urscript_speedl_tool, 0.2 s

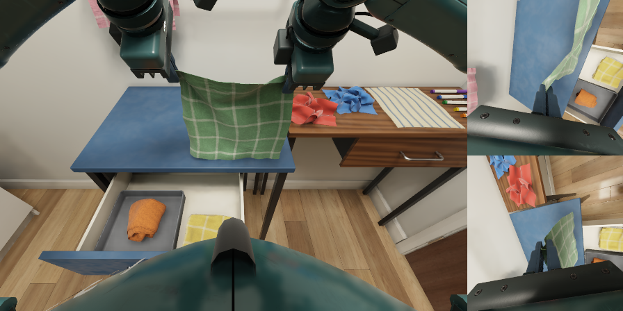R 106 184 352, 0 85 52, 0 52 -85, 8. L -114 166 354, 1 85 52, 0 52 -85, 2. Base. Head 0 48. Camera 591, 0 74 67, 100 0 0

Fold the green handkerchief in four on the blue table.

speedl(in_tool([-0.002, -0.020, 0.083, -0.02, 0.00, 0.00]), a=5) # right
rq_move(243) # right
speedl(in_tool([-0.001, -0.021, 0.078, -0.02, 0.00, 0.00]), a=5) # left
rq_move(254) # left
set_base([0.000, 0.000, 0.00])
set_head([0.00, 0.00])
